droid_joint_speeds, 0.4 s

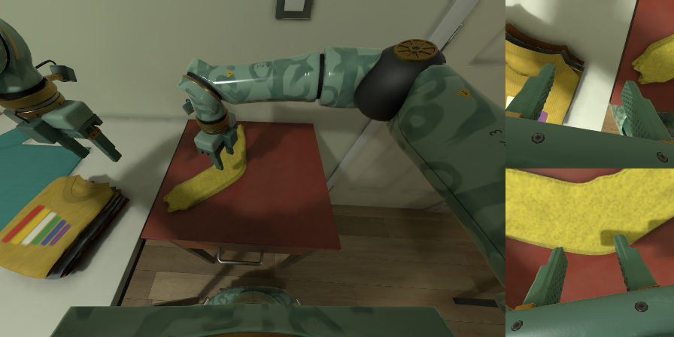R joints 110 -5 -102 77 -112 98 -16, 499 80 852, 1 -4 -100, 91 -41 3, 49. L joints 142 71 -120 119 138 -109 72, 441 345 939, -1 0 -100, -13 -99 0, 69. Torso joints 205. Base. Head 0 55. Camera 200 0 1227, 57 0 -82, 0 -100 0

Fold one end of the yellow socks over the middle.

[-0.05, 0.05, 0.07, 0.10, -0.02, -0.02, 0.39, 0.55, 0.02, 0.04, -0.02, -0.06, 0.02, -0.05, 0.08, 0.37, 0.000, 0.000, 0.000, 0.000, 0.00, 0.00]
